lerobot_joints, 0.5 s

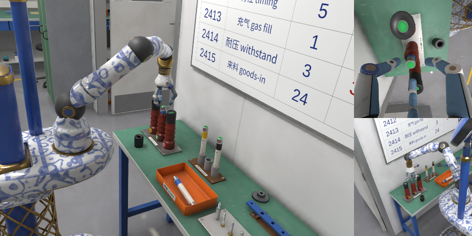R joints 20 47 62 89 -43 71 -92, 538 164 230, 0 -1 -100, -78 63 -1, 59, tips 0 -38 146, 32 18 147, -32 18 147. Torso joints 582. Base. Camera -131 -1100 835, 46 77 -43, 87 -48 8
{"j1.pos": 19.7, "j2.pos": 46.7, "j3.pos": 62.1, "j4.pos": 88.6, "j5.pos": -43.2, "j6.pos": 71.3, "j7.pos": -91.9, "grip.pos": 41, "thumb_x.pos": 0.0, "thumb_y.pos": -37.9, "thumb_z.pos": 146.3, "index_x.pos": 32.1, "index_y.pos": 18.5, "index_z.pos": 146.6, "middle_x.pos": -32.3, "middle_y.pos": 18.4, "middle_z.pos": 146.7, "t1.pos": 582.2, "forward.pos": 0.0, "left.pos": 0.0, "turn_left.pos": 0.0}

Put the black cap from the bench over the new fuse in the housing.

{"j1.pos": 31.2, "j2.pos": 37.6, "j3.pos": 73.4, "j4.pos": 109.6, "j5.pos": -40.7, "j6.pos": 65.0, "j7.pos": -97.1, "grip.pos": 44, "thumb_x.pos": 0.0, "thumb_y.pos": -39.3, "thumb_z.pos": 146.3, "index_x.pos": 33.9, "index_y.pos": 19.2, "index_z.pos": 146.5, "middle_x.pos": -34.2, "middle_y.pos": 19.2, "middle_z.pos": 146.7, "t1.pos": 581.0, "forward.pos": 0.1, "left.pos": -0.1, "turn_left.pos": 0.0}
